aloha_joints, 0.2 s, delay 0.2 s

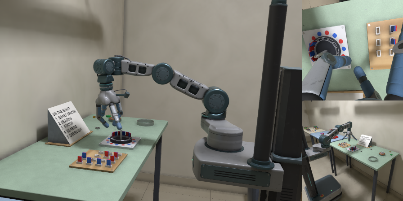R joints 71 -80 58 35 -55 95 25, 568 -43 126, -10 -10 -99, 77 63 -14, 15, tips 0 -17 158, 124 0 139, 0 17 158, -124 0 138. Torso joints 566. Base. Camera 106 1176 456, 22 -96 -16, -97 -23 5
[1.246, -1.404, 1.018, 0.616, -0.955, 1.667, 0.431, 0.09, 0.000, -0.017, 0.158, 0.124, 0.000, 0.139, 0.000, 0.017, 0.158, -0.124, 0.000, 0.138, 0.566, 0.000, 0.000, 0.000]

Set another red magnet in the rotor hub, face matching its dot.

[1.273, -1.518, 1.048, 0.558, -1.099, 1.648, 0.356, 0.09, 0.000, -0.017, 0.158, 0.124, 0.000, 0.138, 0.000, 0.018, 0.157, -0.124, 0.000, 0.138, 0.566, 0.000, 0.000, 0.000]
